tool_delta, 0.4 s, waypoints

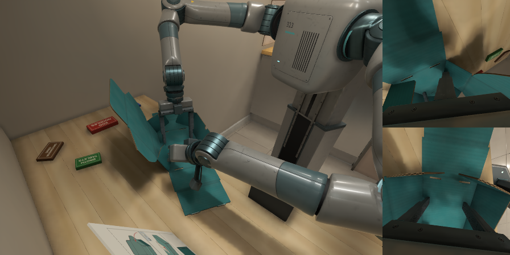R -47 508 652, 5 99 -15, 95 0 31, 105. L -58 485 504, -45 67 59, -89 -34 -30, 0. Base. Camera 1405, 1 57 82, 100 -2 0

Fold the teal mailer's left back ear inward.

R501501510499499500501 L510494475507506493504 B500500500
